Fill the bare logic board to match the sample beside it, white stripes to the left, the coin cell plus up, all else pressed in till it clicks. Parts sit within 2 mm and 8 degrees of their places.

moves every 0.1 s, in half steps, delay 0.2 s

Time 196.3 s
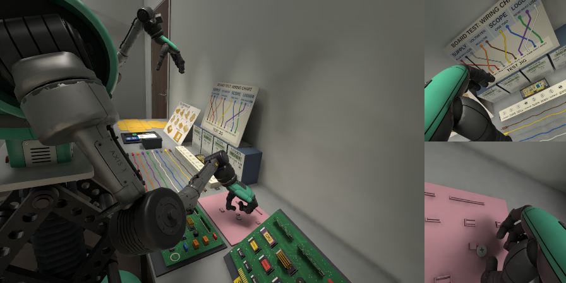C519 R532615392499600500600500492017t517524607i517569607m506544575r490540566l479539560e476563314 L452500480499600500417499445096t515512623i521394624m504394625r487393622l472396602e376511489

hold
R498504509502500500500
R497508515
R498508511
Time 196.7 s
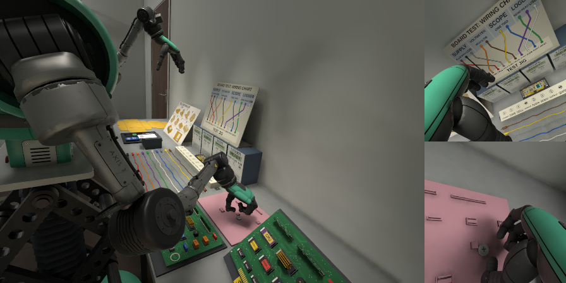C519 R532616393500600500600500493017t517524607i517569607m506544575r490540566l479539560e475563314 L452500480499600500417499445096t515512623i521394624m504394625r487393622l472396602e376511489

R501508504
R500514500
R500518500
R500518498
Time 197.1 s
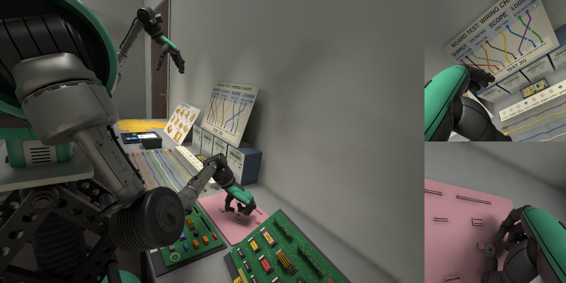C519 R532619395500600500600500493017t517524607i517569607m506544575r490540566l479539560e475564316 L452500480499600499417499445096t515512623i521394624m504394625r487393622l472396602e376511489

R500512498
hold
hold
R500500500
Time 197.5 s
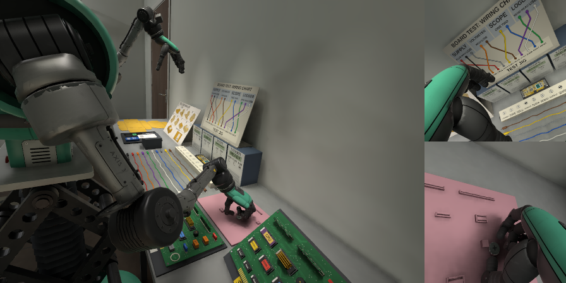C519 R532621394500600500600500493017t517524607i517569607m506544575r490540566l479539560e474564316 L452500480499600500417499445096t515512623i521394624m504394625r487393622l472396602e376511489

hold
Rt500503500i500497500
Rt500505500i500495500
hold
Ri501495500
Ri501495500
Rt501502500i501495500
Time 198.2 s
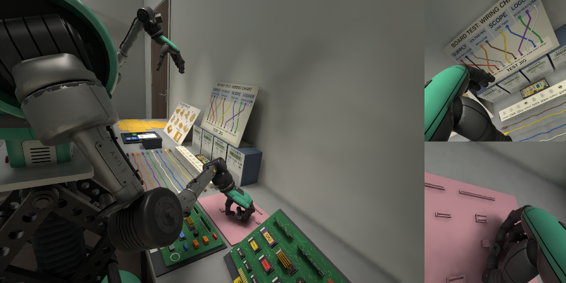C519 R532621394500600500600500493010t517529607i517565608m506543575r490540566l479539560e474564316 L452500480499600500417499445096t515512623i521394624m504394625r487393622l472396602e376511489

Rt500502500i500495500
Rt500503500i500495500
Rt500503500i500495500
Rt500504500i500495500
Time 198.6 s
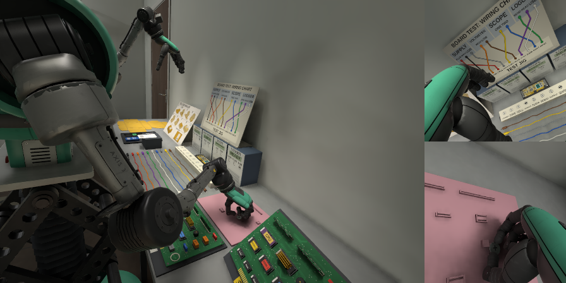C519 R532621394500600500600500493005t517531607i518559608m506543575r490540566l479539560e474564316 L452500480499600500417499445096t515512623i521394624m504394625r487393622l472396602e376511489

Rt500504500i500495500
Rt500504500i501495500
hold
Rt500503499
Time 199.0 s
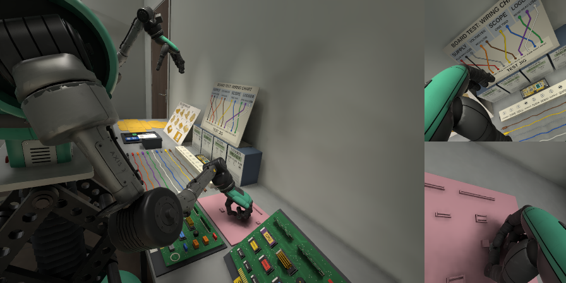C519 R532621394500600500600500493000t517535607i519554608m506543574r490540566l479539560e474564316 L452500480499600499417499445096t515512623i521394624m504394625r487393622l472396602e376511489

R500498500t500503500
R500490500t500504500
R500480500t500505500
R495464497t500501499i500498499
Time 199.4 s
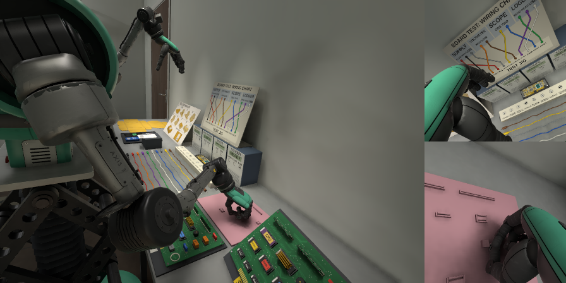C519 R532621394500600500600500493000t517539607i519551608m506543574r490540566l479539560e474564316 L452500480499600499417499445096t515512623i521394624m504394625r487393622l472396602e376511489

R488452490t500502498i500497498m500500497r500501498l500500498
R468450471t501502498r500500497l501500497e500492457
R448456453m500500497e492490436
R431470438500498500500m500500497r500500497l501500498e479488423
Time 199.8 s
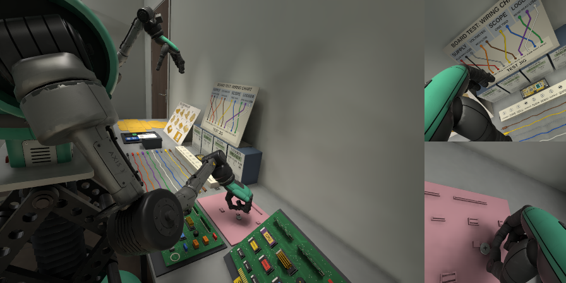C519 R529612392500600501600500493000t517540606i519551608m506544572r490540565l479539558e475563311 L452500481499600499417499445096t515512623i521394624m504394625r487393622l472396602e376511489

R422482431m500500497l500501498e472486418
R419490430e468480417
R419494428r499501498e468474418
R419498428498498502500m500500499e471464420
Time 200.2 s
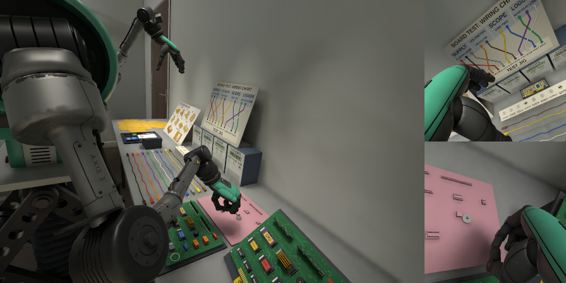C519 R514607378501600501600499493000t517540606i519551608m506544569r490540562l479540556e470560294 L452500480499600499417499445096t515512623i521394624m504394625r487393622l472396602e376511489

R419502428e473458422
R419504430e474452428
R419508430t500502499e479444433
R422516431498498500500
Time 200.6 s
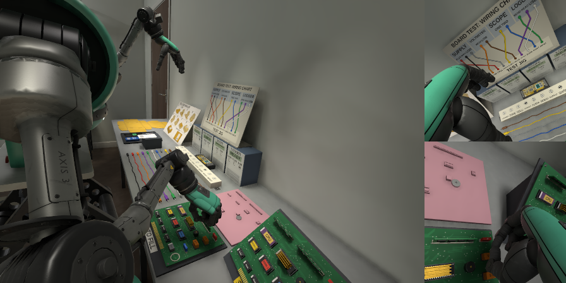C519 R498607362500600501600500494000t517540606i519551608m506544568r490541561l479540555e464551277 L452500480499600499417499445096t515512623i521394624m504394625r487393622l472396602e376511489

R429524436
R448536453i501498499
R468544469
R485542485
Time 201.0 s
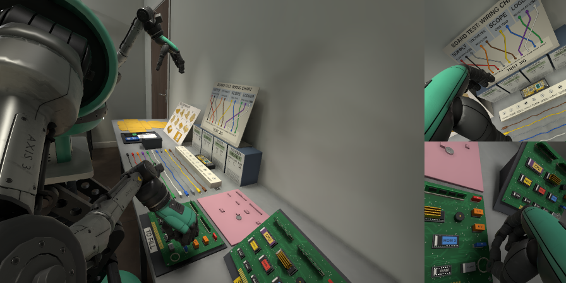C519 R484612349500600500600500495000t517540606i519551608m506544568r490541561l479540555e461541267 L452500480500600499417499445096t515512623i521394624m504394625r487393622l472396602e376511489

R495530495
R498516500
Ri500499499
Rt501501499
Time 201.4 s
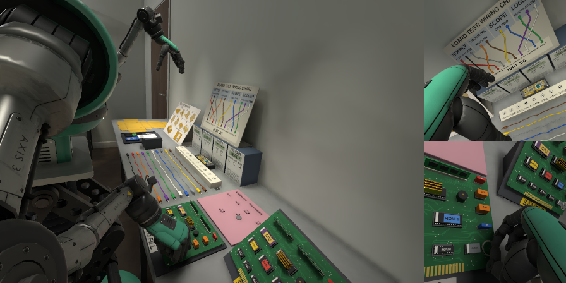C519 R482619347500600500600500495000t517540606i520551608m506544568r490541561l479540555e459542267 L452500480499600499417499445096t515512623i521394624m504394625r487393622l472396602e376511489

hold
R502498500
R502488500t500497500i500503500m500500501r500500501l500500501
R502474502t499490501i498512500m500500504r500499503l500499502
R508460509t499487500i497518500m500500506r500499505l501498503
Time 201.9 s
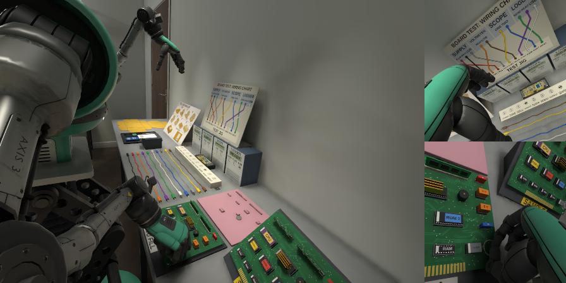C519 R482618347500600500600500494000t518539606i520552608m506544568r490541561l479540555e459542267 L452500480499600500417499445096t515512623i521394624m504394625r487393622l472396602e376511489

R522452520t499487501l501499503
R546456540
R566466559500502500500t500497500e520544541
R580478568e523558559
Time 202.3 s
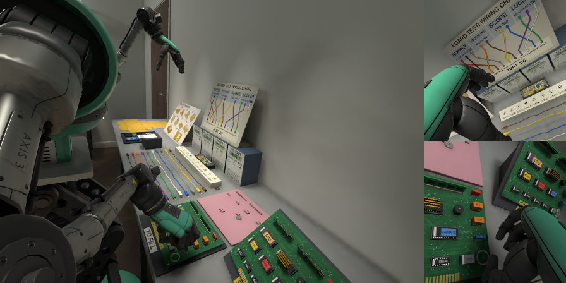C519 R486609352500600500600500495016t517525607i517569608m506544574r490540565l479539559e461543269 L452500480500600500417499445096t515512623i521394624m504394625r487393622l472396602e376511489

R585486573e524560571
R586494575500502500500e525556577
R586496575e530546582
R585500573e532538583
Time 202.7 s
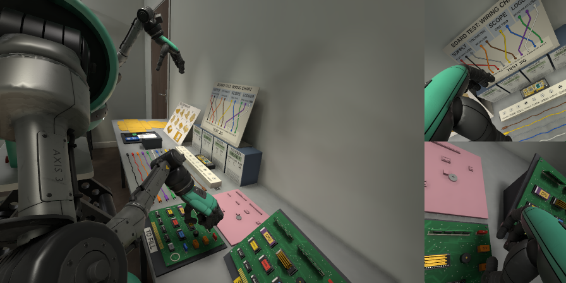C519 R501606365500600500600500494017t517524607i517570608m506544574r490540566l479539559e465552279 L452500480499600500417499445096t515512623i521394624m504394625r487393622l472396602e376511489

R587502573502502500500e534530585
R587508573e535520587
R584514569502502498500e531512586
R568526558e522506573
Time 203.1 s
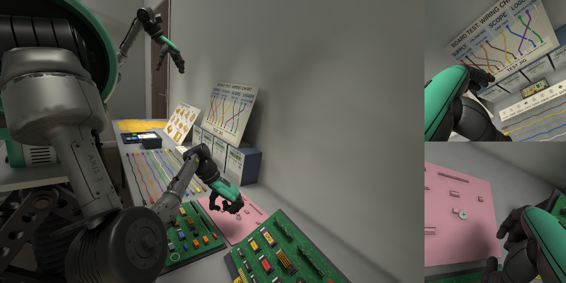C519 R521606383499600500600501492017t517524607i517570608m506544574r490540566l479539559e473561302 L452500480499600500417499445096t515512623i521394624m504394625r487393622l472396602e376511489

R551534543
R529538523
R512536508
R502526500
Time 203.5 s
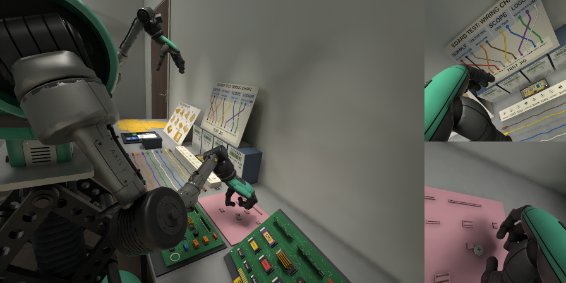C519 R533612394499600500600501492017t517524607i517570608m506544574r490540566l479539559e476562314 L452500481499600500417499445096t515512623i521394624m504394625r487393622l472396602e376511489

hold
hold
hold
hold
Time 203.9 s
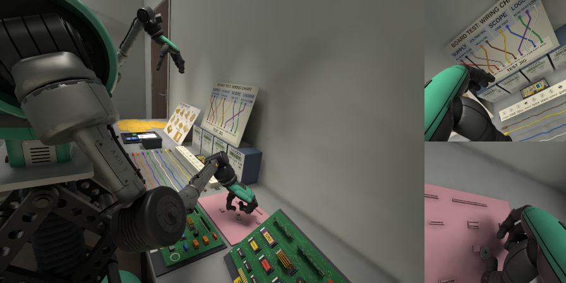C519 R533616394500600500600500492017t517524607i517570608m506544574r490540566l479539559e476563315 L452500480499600500417499445096t515512623i521394624m504394625r487393622l472396602e376511489

hold
R500500498
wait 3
R500510498498502500500
R498522498
R498530500
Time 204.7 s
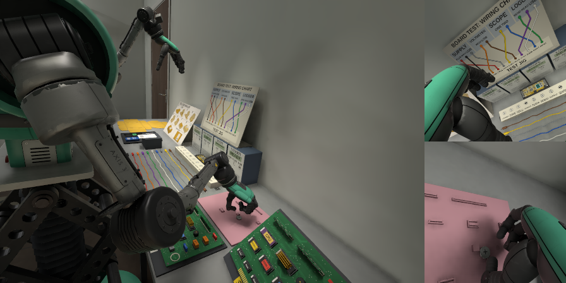C519 R533617393500600500600500492017t517524607i517570608m506544574r490540566l479539559e476563315 L452500480499600500417499445096t515512623i521394624m504394625r487393622l472396602e376511489

R500530500
R500524500
R500516500
hold
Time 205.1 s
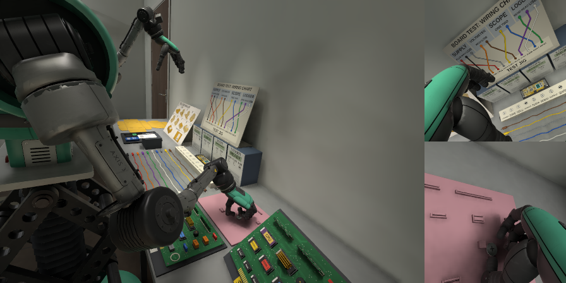C519 R533623393500600499600500491017t517524607i517570608m506544574r490540566l479539559e474564316 L452500480499600500417499445096t515512623i521394624m504394625r487393622l472396602e376511489

R500502498
hold
hold
Rt500503500i500497500
Rt501505500i501495500
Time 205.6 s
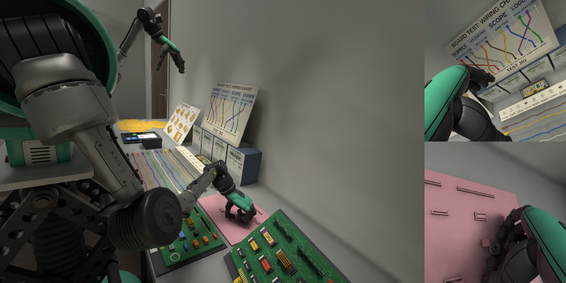C519 R533624393500600500600500491017t517524607i517570608m506544574r490540566l479539559e474564316 L452500480499600500417499445096t515512623i521394624m504394625r487393622l472396602e376511489

hold
Ri500495500
Ri500495500
Rt500501500
Rt500502500i501495500
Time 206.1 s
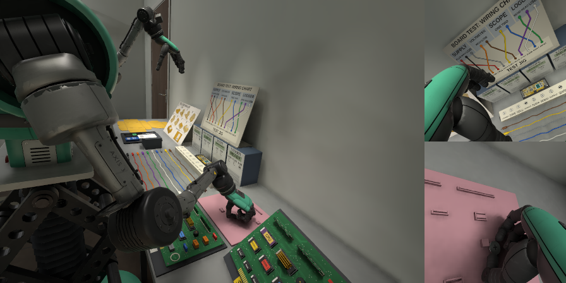C519 R533624393500600500600500491009t518529607i518564608m506544574r490540566l479539559e474564316 L452500480499600500417499445096t515512623i521394624m504394625r487393622l472396602e376511489

Rt500504500i500500501
Rt500501499i500499499m500500499
Ri500498499m500500497r500501498l500501498
R500498500t500502498i501496498r500500497l500500498
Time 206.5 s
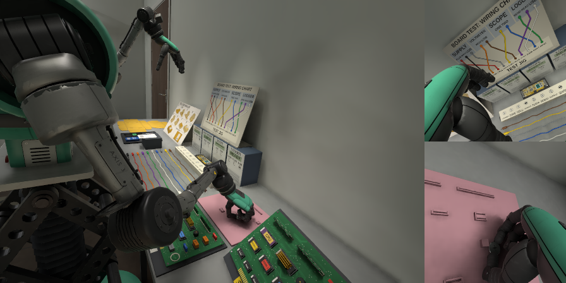C519 R533623393500600500600500491007t518530607i518561608m506544574r490540566l479539559e474564316 L452500480499600500417499445096t515512623i521394624m504394625r487393622l472396602e376511489

R500490500t500502499m500500497l500500497
R500480500m500500497r500500497l500501498
R498464498i500497499
R491450494m500500498r500501498l501501499
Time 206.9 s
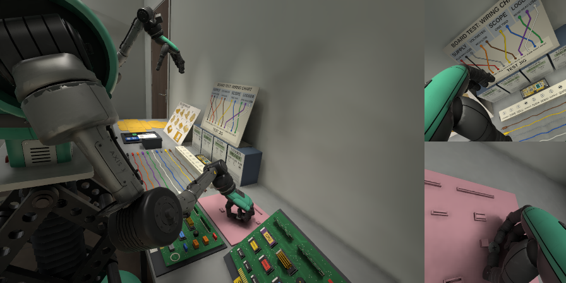C519 R533622393500600500600500491006t518531607i518561608m506544571r490540563l478539557e474564316 L452500480499600499417499445096t515512623i521394624m504394625r487393622l472396602e376511489

R471444475e503492461
R449448457e495490440
R432462442
R425476435
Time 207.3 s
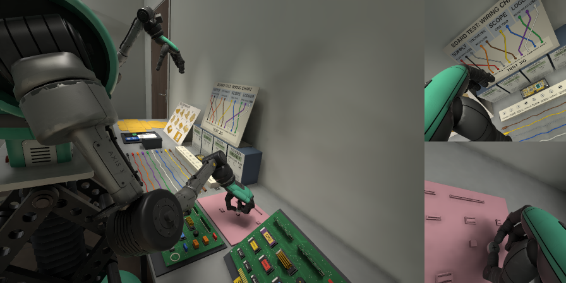C519 R529612390500600500600500491006t518531607i518561608m507544568r490541561l479540555e474562308 L452500481499600499417499445096t515512623i521394624m504394625r487393622l472396602e376511489

R420488432500498502500
R418494430
R417496428498498500500e472466418
R417500428e477458421
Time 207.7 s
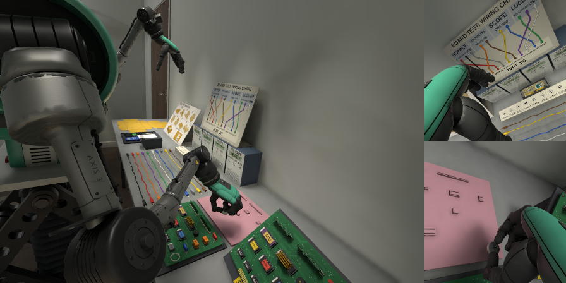C519 R515608378500600500600500492006t518531607i518561608m507544568r490541561l479540555e470560295 L452500480499600499417499445096t515512623i521394624m504394625r487393622l472396602e376511489

R418504430e476452425
R419508430e477446431
R422514431498498502500
R427524437
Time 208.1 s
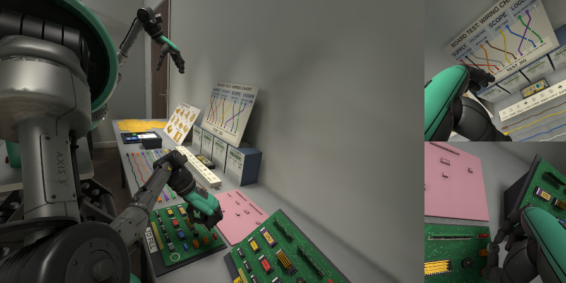C519 R497607360501600500600499492006t518531607i518561608m507544568r490541561l479540555e463549275 L452500480499600499417499445096t515512623i521394624m504394625r487393622l472396602e376511489

R444536454
R466544472500500500500
R485540487
R495530495
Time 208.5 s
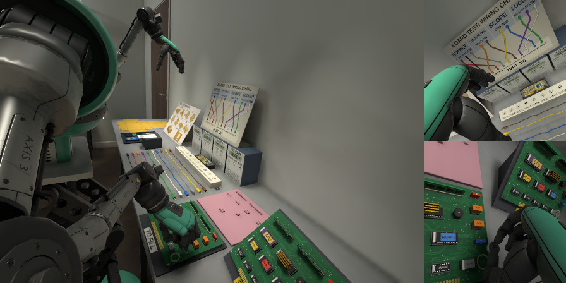C519 R483613349500600500600500493006t518531607i518561608m507544568r490541561l479540555e460542267 L452500480500600499417499445096t515512623i521394624m504394625r487393622l472396602e376511489

R498516498
hold
R500500500
hold
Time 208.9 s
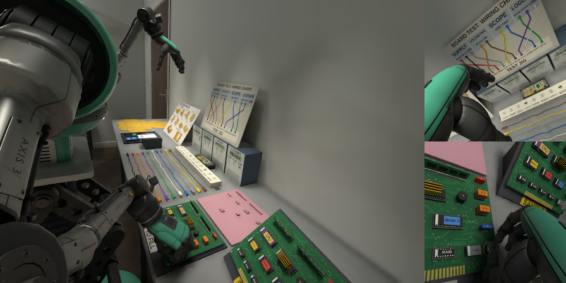C519 R482619348500600500600500493006t518531606i518561608m507544568r490541561l479540555e458543268 L452500480499600499417499445096t515512623i521394624m504394625r487393622l472396602e376511489

hold
R500500500
hold
R502502500
R502506500
R500510500
R500512500
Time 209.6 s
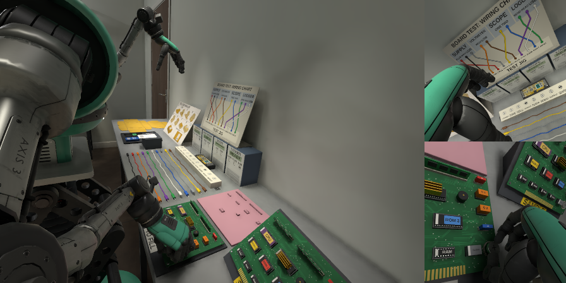C519 R482619348500600500600500493006t518531606i518561608m507544568r490541561l479540555e458543268 L452500480499600500417499445096t515512623i521394624m504394625r487393622l472396602e376511489

R500510500
R500506498
hold
hold
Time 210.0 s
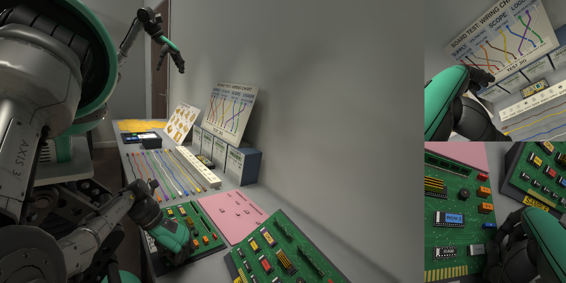C519 R482621348500600500600500493006t518531606i518561608m507544568r490541561l479540555e458544268 L452500480499600500417499445096t515512623i521394624m504394625r487393622l472396602e376511489

R500502500t500501500
Rt500501500i500499500
Rt500499500i500501500
Rt500498500i500502500
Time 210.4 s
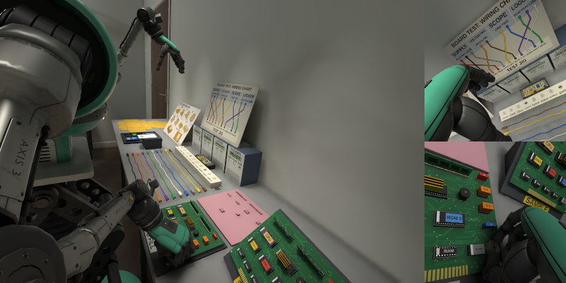C519 R482621348500600500600500493006t518531606i518561608m507544568r490541561l479540555e458544268 L452500480499600500417499445096t515512623i521394624m504394625r487393622l472396602e376511489

Rt500497501i500502500
Rt500497500i500503500
Rt500494501i499508501m500500501r500500501l500500501
Rt499493500i498512500m500500503r500500502l500500502
